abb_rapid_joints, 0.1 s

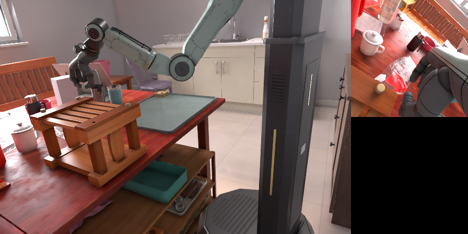R joints -47 32 94 -21 -93 29, 576 440 240, 2 1 -100, 98 19 2, 13, tips 22 34 128, 23 79 131, 8 52 89, -13 48 80. Torso joints 651. Base. Camera -409 901 469, 66 -66 -36, -73 -68 -9
MoveAbsJ [-46.7,31.5,94.2,-21.2,-92.8,28.5], vmax, fine, tool0;
g_MoveTo 13.0;
Set_thumb [22.0,33.7,128.4];
Set_index [23.2,79.3,130.7];
Set_middle [7.9,52.4,89.1];
Set_ring [-13.4,48.4,79.6];
Set_torso [650.7];
Set_base [0.0,0.0,0.0];

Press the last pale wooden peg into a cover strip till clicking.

MoveAbsJ [-41.7,28.0,98.6,-18.6,-92.7,24.3], vmax, fine, tool0;
Set_thumb [22.0,33.6,129.2];
Set_index [23.2,79.4,130.7];
Set_middle [7.9,52.3,88.4];
Set_ring [-13.4,48.4,79.3];
